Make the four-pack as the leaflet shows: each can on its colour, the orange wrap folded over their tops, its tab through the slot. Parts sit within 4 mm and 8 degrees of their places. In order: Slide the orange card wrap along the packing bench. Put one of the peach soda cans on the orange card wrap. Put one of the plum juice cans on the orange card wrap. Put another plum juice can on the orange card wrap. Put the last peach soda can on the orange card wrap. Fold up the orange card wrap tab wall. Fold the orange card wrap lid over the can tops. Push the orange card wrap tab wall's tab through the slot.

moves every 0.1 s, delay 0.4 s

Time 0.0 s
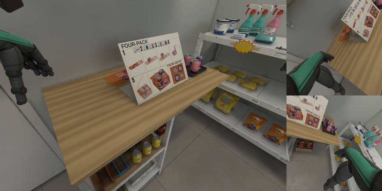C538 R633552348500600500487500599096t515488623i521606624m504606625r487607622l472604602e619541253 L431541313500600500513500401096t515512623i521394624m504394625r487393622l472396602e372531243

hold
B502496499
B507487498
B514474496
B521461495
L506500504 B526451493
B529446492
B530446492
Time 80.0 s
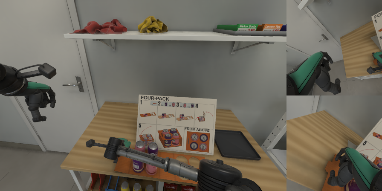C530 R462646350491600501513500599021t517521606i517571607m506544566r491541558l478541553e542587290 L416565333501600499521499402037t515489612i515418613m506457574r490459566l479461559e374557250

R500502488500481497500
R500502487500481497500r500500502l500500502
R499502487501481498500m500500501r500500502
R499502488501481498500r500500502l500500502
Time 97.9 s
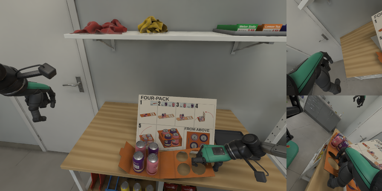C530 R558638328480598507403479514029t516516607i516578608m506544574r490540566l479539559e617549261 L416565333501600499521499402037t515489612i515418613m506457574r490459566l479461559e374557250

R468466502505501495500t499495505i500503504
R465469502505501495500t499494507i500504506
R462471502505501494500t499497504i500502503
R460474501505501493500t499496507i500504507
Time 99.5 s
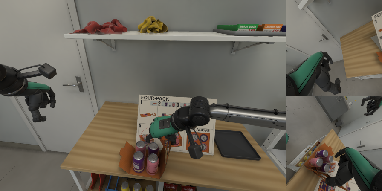C530 R511600331511595530401507514052t516502624i515593625m506544574r490540566l479539559e605543281 L416565333501600499521499402037t515489612i515418613m506457574r490459566l479461559e374557250

hold
R501501500500500499500t497500501
R505507501500503493500t498500500
R509513503500506487500
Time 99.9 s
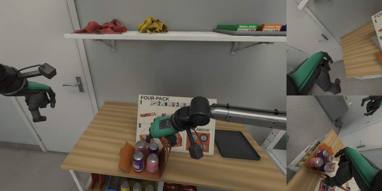C530 R511601331511595530401507514053t518501624i515593625m506544574r490540566l479539559e605543281 L416565333501600499521499402037t515489612i515418613m506457574r490459566l479461559e374557250

R510516505500508483500
R510517505500508481500
R507516505499508481500
R501514504498507482500
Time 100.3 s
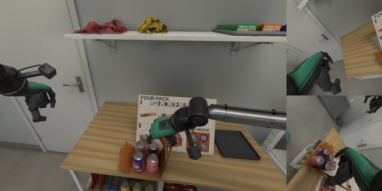C530 R512602332515594529402510515053t515500625i515593625m506544574r490540566l479539559e605543282 L416565333501600499521499402037t515489612i515418613m506457574r490459566l479461559e374557250

R489513505498506485500
R479514505499504489500t501501500
R473518505499502494500
R473520505500500499500t501503500e473508514
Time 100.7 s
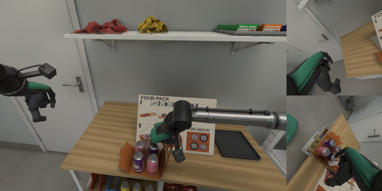C530 R517609334544586525411538527054t514500624i515593626m506544574r490540566l479539559e597543290 L416565333500600499521499402037t515489612i515418613m506457574r490459566l479461559e374557250

R480521503501498505500e486508506
R490516501502497508500t501502500
R499496497502496506500
R503476494501495502500
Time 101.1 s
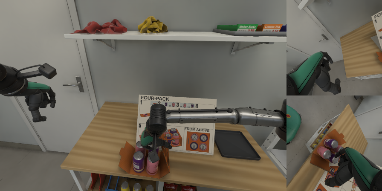C530 R509615336557580521419550530054t515500624i515593626m506544574r490540566l479539559e583545300 L416565333501600499521499402037t515489612i515418613m506457574r490459566l479461559e374557250

R494470492503490499500t500500501
R481478491505485499500t500499501
R472489492509484499500
R470497495514487500500t500499500
